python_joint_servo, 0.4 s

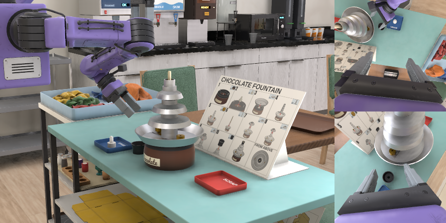R joints 90 20 65 116 -79 -133 14, 437 -113 166, 50 -49 -71, -71 -71 0, 74. L joints 144 -10 35 60 19 -102 67, 535 -11 462, 0 0 -100, 0 100 0, 94. Torso joints 824. Base. Camera -310 -1543 537, 51 83 -23, 85 -53 0
right.servo_j([1.564, 0.347, 1.142, 2.029, -1.372, -2.315, 0.249])
right.gripper.move(0.074)
left.servo_j([2.510, -0.181, 0.604, 1.043, 0.337, -1.783, 1.168])
left.gripper.move(0.094)
torso.move(0.824)
base.move(0.000, 0.000, 0.000)

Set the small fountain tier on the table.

right.servo_j([1.752, 0.728, 1.262, 2.303, -1.336, -2.333, -0.039])
right.gripper.move(0.071)
left.servo_j([2.510, -0.182, 0.605, 1.038, 0.340, -1.790, 1.171])
torso.move(0.823)
